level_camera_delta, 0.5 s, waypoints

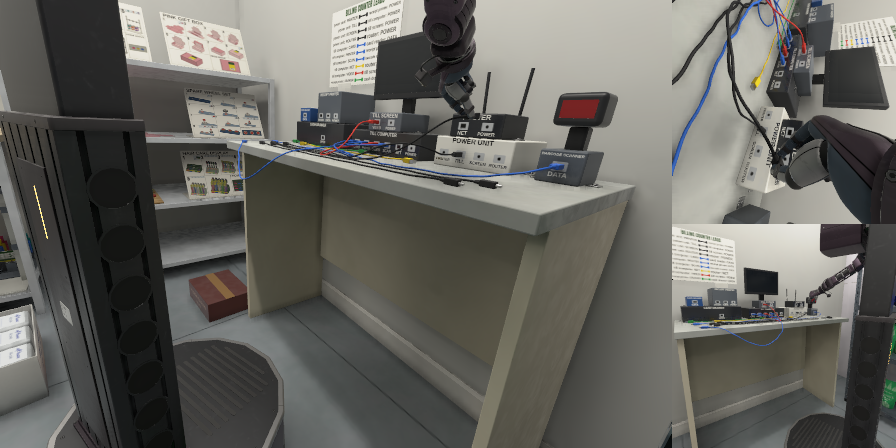R 266 -35 659, 69 72 10, -10 -4 99, 0, tips 13 31 104, 15 50 105, 6 38 53, -8 36 47, -18 35 42. Base. Camera 939, 2 31 95, 100 -6 0

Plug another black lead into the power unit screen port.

R502501497500500500499t502515494i501485494r500500500l500500500 B488465510
